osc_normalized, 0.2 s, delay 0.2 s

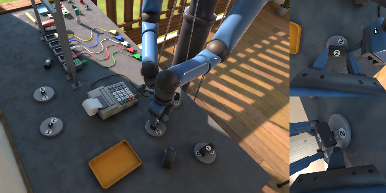R 484 50 896, 53 62 -58, -36 -45 -82, 0. L 530 28 948, 1 0 -100, -96 28 0, 54. Base. Camera 1015 114 1678, -60 -19 -78, -41 91 9

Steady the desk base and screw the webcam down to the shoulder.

[0.000, 0.000, 0.000, 0.000, 0.000, 0.000, 1.00, 0.001, 0.001, -0.012, 0.006, 0.000, 0.715, -0.15, 0.000, 0.000, 0.000]
